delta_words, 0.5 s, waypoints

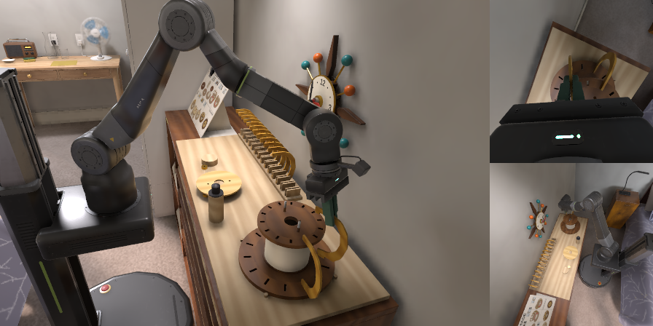R 222 468 563, 21 96 -20, -69 0 -73, 5. Base. Camera 655, 2 49 87, 100 -4 0

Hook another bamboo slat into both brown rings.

R left 10 down 25 near 45 cw 3 close 5 B500500500
